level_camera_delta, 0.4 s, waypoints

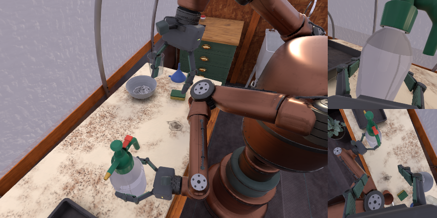R 14 331 444, -23 97 -11, -82 -13 56, 105. L -153 622 251, -98 8 19, 19 0 98, 117. Camera 737, -1 72 69, 100 1 0

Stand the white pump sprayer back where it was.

R501500501500500500500 L498522489500498499491
